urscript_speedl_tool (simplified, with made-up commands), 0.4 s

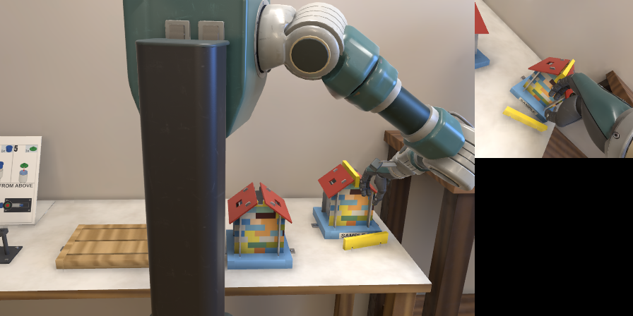R 399 508 1161, -6 98 20, -30 -21 93, 29, tips 15 25 124, 24 69 126, 7 69 126, -10 40 67, -22 39 59. Base. Camera 673, 0 32 95, 100 -1 0

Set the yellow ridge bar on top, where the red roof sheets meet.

speedl(in_tool([0.001, -0.030, 0.139, 0.00, 0.00, 0.00]), a=5)
rq_move(177)
set_thumb([0.000, 0.000, 0.000])
set_index([0.000, 0.000, 0.000])
set_middle([0.000, 0.000, 0.000])
set_ring([0.000, 0.000, 0.000])
set_little([0.000, 0.000, 0.000])
set_base([0.000, 0.000, 0.000])
